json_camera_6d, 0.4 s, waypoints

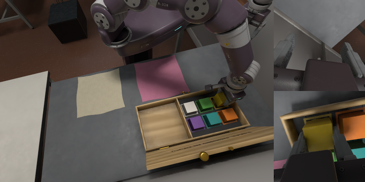R 402 30 629, 27 41 87, 21 86 -47, 50. L 488 -273 650, 10 46 88, -66 -63 40, 94. Base. Camera 1475, -10 -46 -88
{"right": {"position": [0.402, 0.030, 0.629], "rotation": [0.940, -0.306, -0.148, 0.207, 0.860, -0.467], "gripper": 0.050}, "left": {"position": [0.488, -0.273, 0.650], "rotation": [-0.743, 0.626, -0.236, -0.661, -0.632, 0.405], "gripper": 0.094}, "base": [0.000, 0.000, 0.000]}

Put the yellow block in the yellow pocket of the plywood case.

{"right": {"position": [0.400, 0.031, 0.632], "rotation": [0.940, -0.306, -0.148, 0.207, 0.860, -0.466], "gripper": 0.040}, "left": {"position": [0.487, -0.273, 0.650], "rotation": [-0.743, 0.627, -0.235, -0.661, -0.632, 0.405], "gripper": 0.094}, "base": [0.000, 0.000, 0.000]}
